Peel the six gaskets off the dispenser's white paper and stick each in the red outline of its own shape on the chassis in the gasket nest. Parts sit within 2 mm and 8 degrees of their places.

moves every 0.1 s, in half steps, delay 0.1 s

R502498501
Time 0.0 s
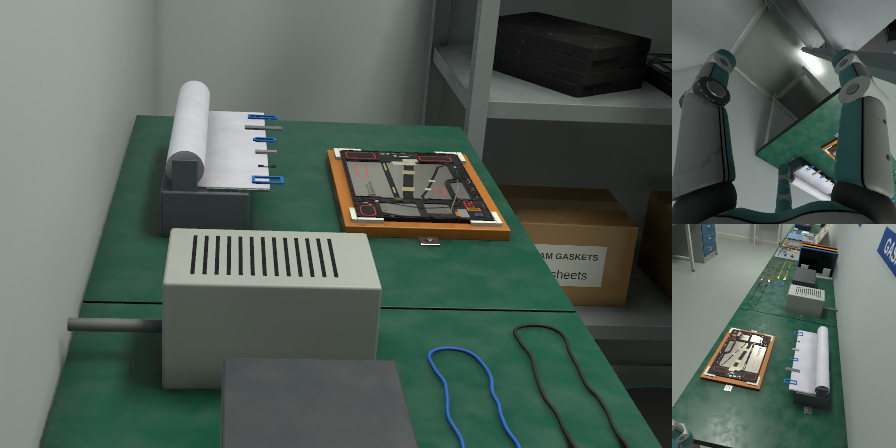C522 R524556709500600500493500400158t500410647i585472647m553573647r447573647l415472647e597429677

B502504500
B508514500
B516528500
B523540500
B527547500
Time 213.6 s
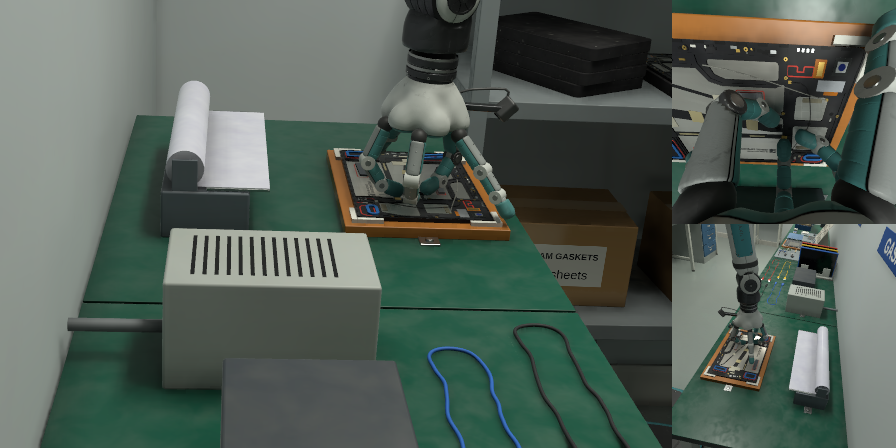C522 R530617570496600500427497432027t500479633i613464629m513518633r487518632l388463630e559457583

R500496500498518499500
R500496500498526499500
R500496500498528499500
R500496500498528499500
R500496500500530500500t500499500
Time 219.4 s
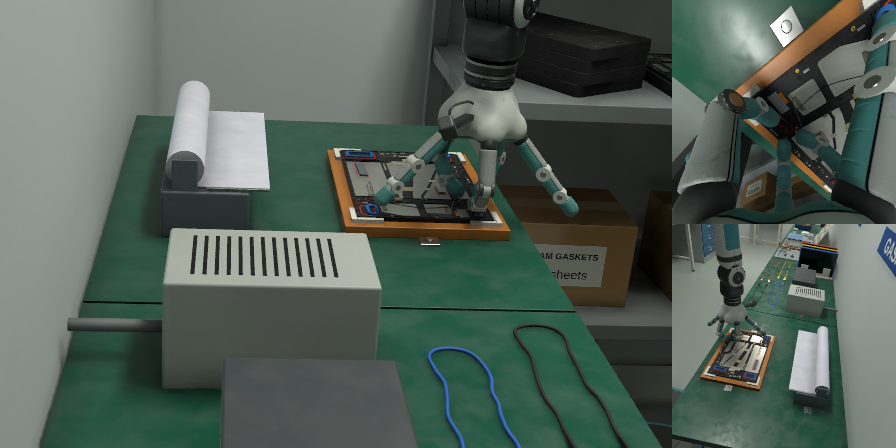C522 R547617568498600503495497600028t500478633i613464629m513518633r487518632l388463630e565454576

R501500503500514500500
R501500503500508500500
hold
hold
hold
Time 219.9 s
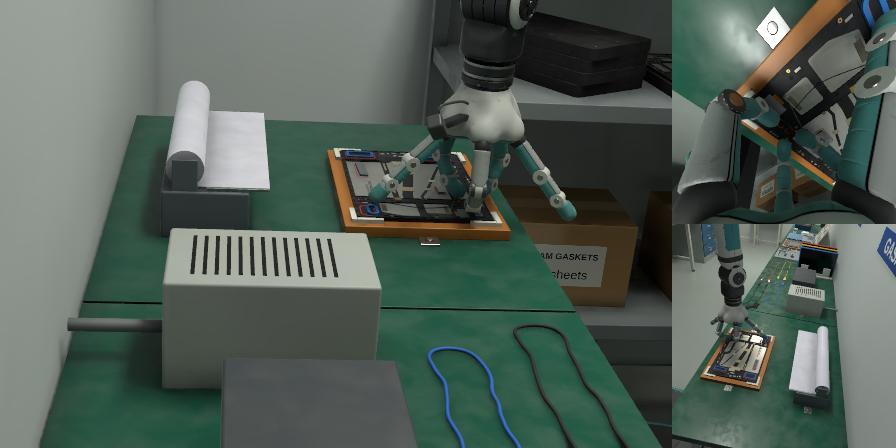C522 R547617568498600503504497600028t500478633i613464629m513518633r487518632l388463630e564454576

hold
hold
hold
hold
hold
R504498501499502502500t500504500m498497500r502497500
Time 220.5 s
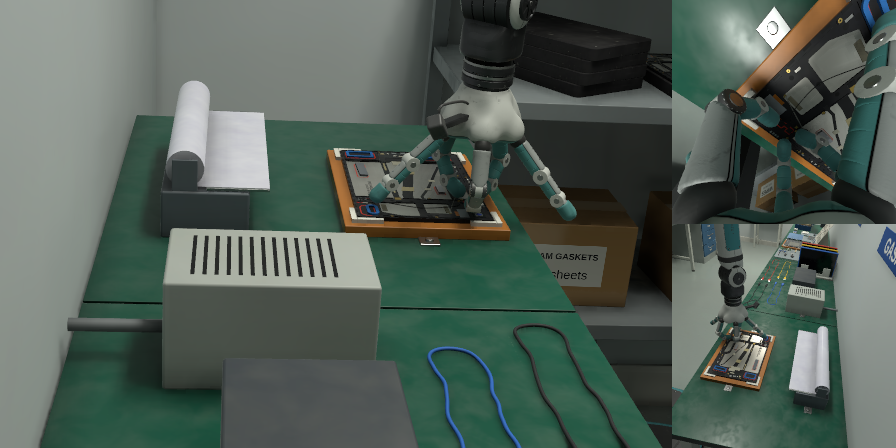C522 R547617568498600503504497600028t500478633i613464629m513518633r487518632l388463630e564454576

R504498501499506502500t500505500m497496500r503496500
R504498501500506500500t500505500m497496500
R501498503500506500500t500505500m497496500r503496500
R501498503501506503500t500505497i498500501m497496497r503496497l501500500
R504498501501506503500t500501500i500499500m499499500r501499500l500500499
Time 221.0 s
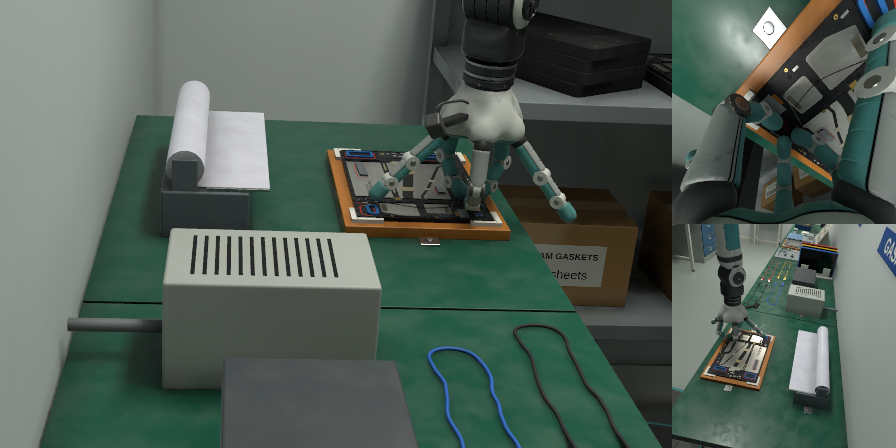C522 R547617568497600504509497600016t500484633i613464629m509513633r491513633l388463630e565454576

R504500501500506500500t500503498i499500500m498497498r501498498
Rt500507495i496502504m496494496r504494496l500501500
R501500503t500512491i494502505m493490492r507491492l503501502
Rt500498502i502500499m501501502r499501502l498499498
Rt500494505m502504503l497499497
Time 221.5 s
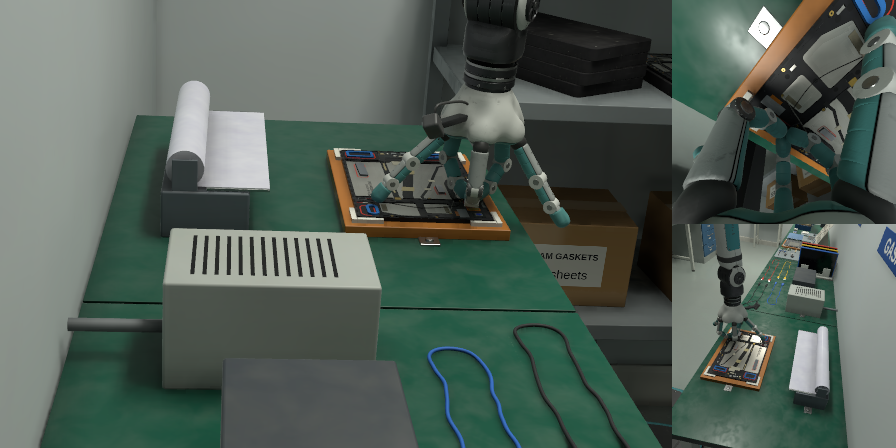C522 R547618568497600504512496599001t500493627i608465633m507507629r494507628l395466636e565455575

Rt500491507l494498495
Rt500496503l496499496
Rr500501501
Rt500501500l495499495
hold
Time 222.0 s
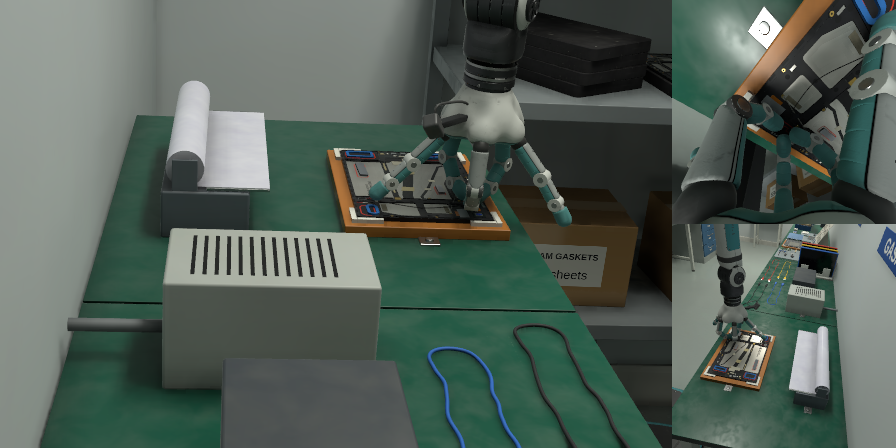C522 R547618568497600504512496599013t500485633i612464630m509511632r491511632l391465633e565455575

Rl497499497
hold
hold
R501494503
R501492503
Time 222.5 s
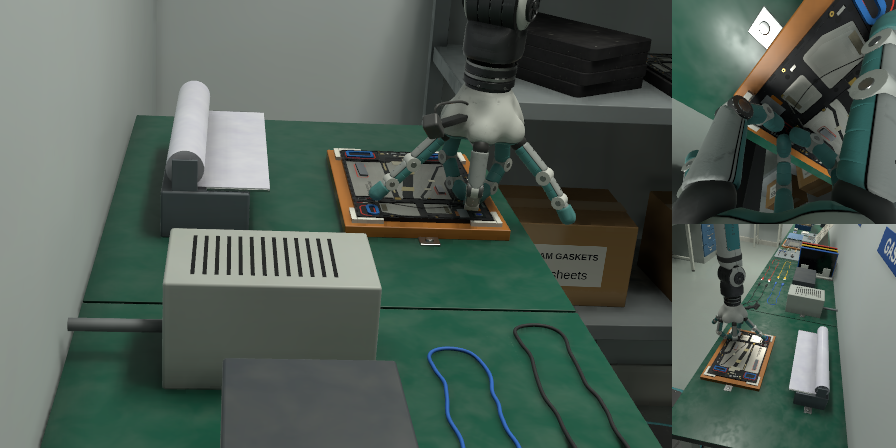C522 R547618568497600504512496599013t500486633i612464630m509512632r492512633l388464629e565455575

R501490503
R501490504
R501490504
R501492503
hold
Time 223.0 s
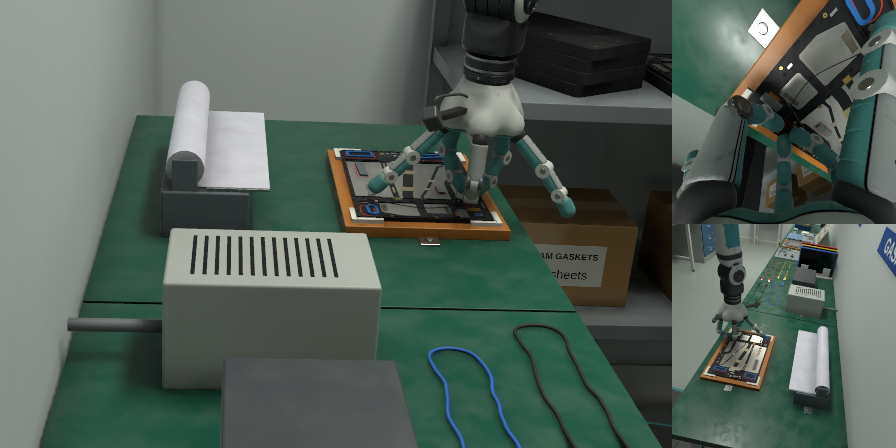C522 R547615568497600504512496599013t500486633i612464630m509512632r492512633l388464629e565453576

hold
R501498503
hold
hold
hold
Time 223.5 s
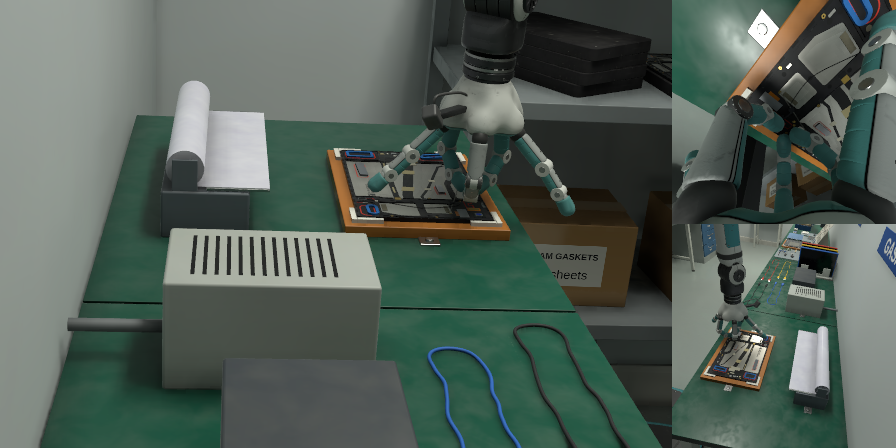C522 R547615568497600504512496599013t500486633i612464630m509512632r492512633l388464629e565452576

hold
hold
hold
hold
hold
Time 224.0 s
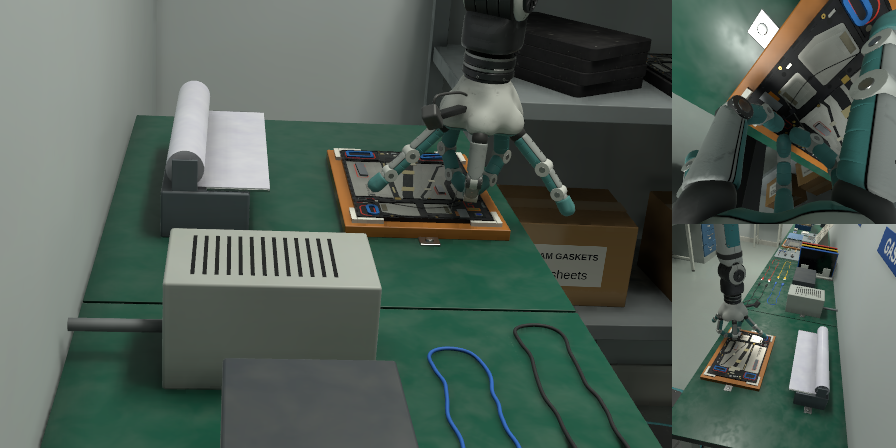C522 R547615568497600504512496599013t500486633i612464630m509512632r492512633l388464629e565452576

hold
hold
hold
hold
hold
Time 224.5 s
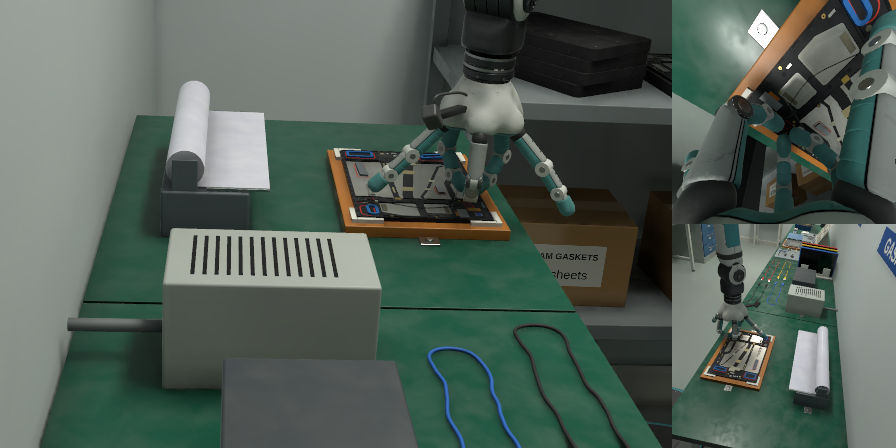C522 R547615568497600504512496599013t500486633i612464630m509512632r492512633l388464629e565452576

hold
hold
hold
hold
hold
